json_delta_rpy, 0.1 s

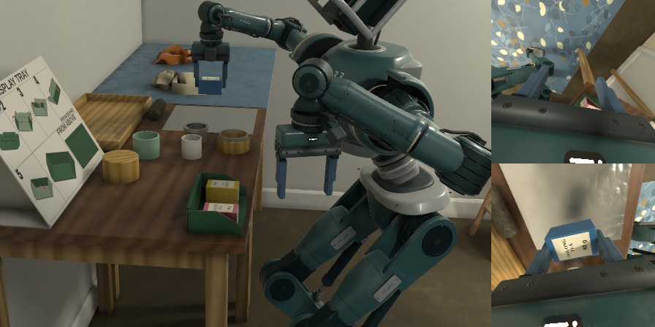R 309 -450 127, 0 -1 -100, -97 25 -1, 69. L 311 416 162, 1 0 -100, 100 -2 1, 79. Base. Camera 708 1485 668, -24 -90 -37, -97 25 3

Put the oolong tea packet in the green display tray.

{"right": {"position": {"x": 8.2, "y": 22.4, "z": -0.5}, "rotation": {"roll": 0.0, "pitch": 0.0, "yaw": -0.5}, "grip": 0.54}}
